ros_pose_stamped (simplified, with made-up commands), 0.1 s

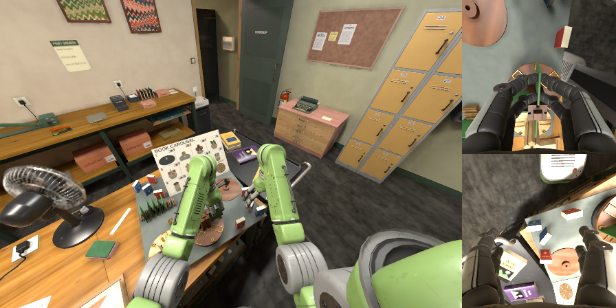R 469 -248 210, 0 0 -100, 0 100 0, 126, tips 18 -74 147, 18 74 147, -18 74 147, -18 -74 147. L 482 -39 186, -6 -9 -99, -94 -32 8, 0, tips 19 8 146, 18 -7 146, -18 -8 146, -18 7 146. Base. Head -14 40. Camera 116 -21 804, 74 -18 -64, -24 -97 0
right_pose: {position: {x: 0.4689, y: -0.2480, z: 0.2102}, orientation: {x: 0.000, y: -1.000, z: -0.001, w: 0.001}}
right_gripper: {position: 0.1261}
right_thumb: {thumb_x: 0.0184, thumb_y: -0.0738, thumb_z: 0.1467}
right_index: {index_x: 0.0184, index_y: 0.0736, index_z: 0.1467}
right_middle: {middle_x: -0.0184, middle_y: 0.0736, middle_z: 0.1467}
right_ring: {ring_x: -0.0184, ring_y: -0.0736, ring_z: 0.1467}
left_pose: {position: {x: 0.4819, y: -0.0390, z: 0.1857}, orientation: {x: 0.813, y: -0.579, z: 0.003, w: 0.052}}
left_gripper: {position: 0.0000}
left_thumb: {thumb_x: 0.0185, thumb_y: 0.0077, thumb_z: 0.1457}
left_index: {index_x: 0.0184, index_y: -0.0070, index_z: 0.1461}
left_middle: {middle_x: -0.0184, middle_y: -0.0077, middle_z: 0.1460}
left_ring: {ring_x: -0.0184, ring_y: 0.0069, ring_z: 0.1463}
base: {forward: 0.0000, left: 0.0000, turn_left: 0.000}
head: {pan: -0.238, tilt: 0.698}

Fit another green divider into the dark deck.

right_pose: {position: {x: 0.4691, y: -0.2479, z: 0.2101}, orientation: {x: 0.000, y: -1.000, z: 0.000, w: 0.000}}
left_pose: {position: {x: 0.4813, y: -0.0368, z: 0.1859}, orientation: {x: 0.813, y: -0.579, z: 0.003, w: 0.052}}
left_gripper: {position: 0.0004}
left_thumb: {thumb_x: 0.0186, thumb_y: -0.0014, thumb_z: 0.1412}
left_index: {index_x: 0.0184, index_y: 0.0085, index_z: 0.1384}
left_middle: {middle_x: -0.0184, middle_y: 0.0075, middle_z: 0.1384}
left_ring: {ring_x: -0.0184, ring_y: -0.0082, ring_z: 0.1392}
